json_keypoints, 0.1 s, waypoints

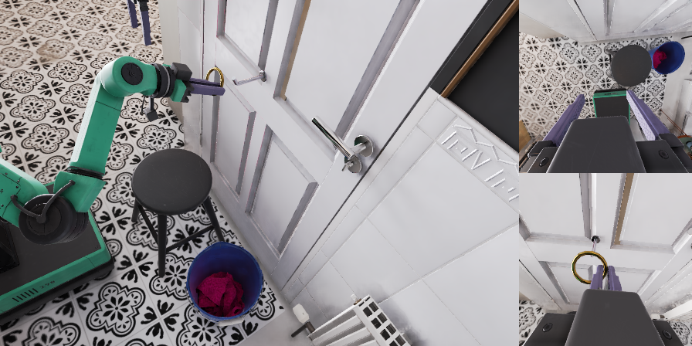R 604 -286 941, 91 -1 -42, -1 -100 0, 8. L 540 27 923, 0 0 -100, 0 -100 0, 80. Camera 271 -812 1457, 44 42 -80, 82 -56 15
{"right": {"points": [495.4, -284.7, 991.4, 604.4, -271.7, 940.9, 604.1, -300.0, 941.0]}, "left": {"points": [540.7, 27.1, 1043.2, 540.2, -22.7, 923.1, 540.3, 77.3, 923.3]}}

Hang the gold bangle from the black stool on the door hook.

{"right": {"points": [495.5, -284.5, 991.8, 604.3, -276.1, 940.9, 604.0, -296.1, 941.0]}, "left": {"points": [540.6, 26.7, 1042.8, 540.3, -23.1, 922.7, 540.4, 76.9, 922.8]}}
